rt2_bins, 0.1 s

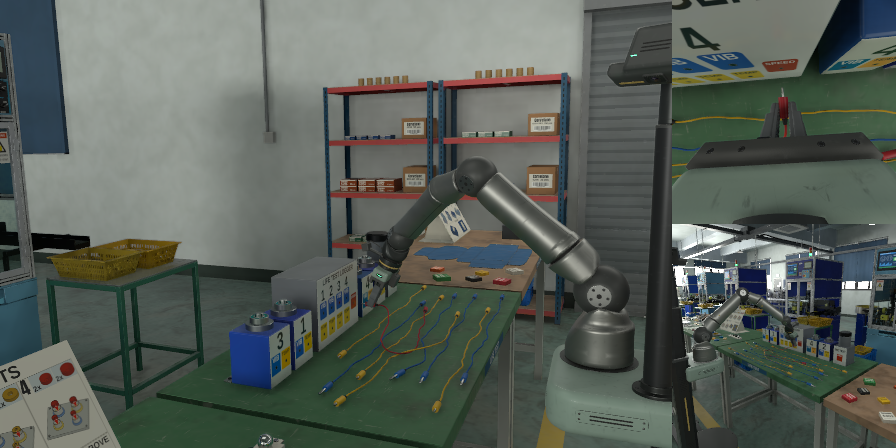R 667 -216 79, 42 0 -91, -1 -100 0, 12. Base. Camera 52 1442 587, 40 -91 -15, -92 -40 -3

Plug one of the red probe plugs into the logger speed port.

0 133 128 128 128 128 128 255 128 128 128
